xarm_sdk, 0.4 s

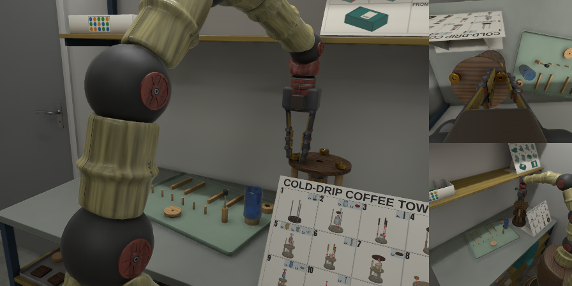R 561 -288 1114, 1 0 -100, 27 96 0, 26. Base. Camera -361 -225 1397, 94 17 -28, 19 -98 2
arm.set_servo_cartesian([561.5, -288.0, 1113.9, -179.9, 0.5, 164.5])
arm.set_gripper_position(168)
base.move(0.0, 0.0, 0.0)

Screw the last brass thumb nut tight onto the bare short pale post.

arm.set_servo_cartesian([564.0, -287.3, 1112.8, -179.9, 0.9, 168.5])
arm.set_gripper_position(240)
base.move(0.1, -0.1, 0.0)
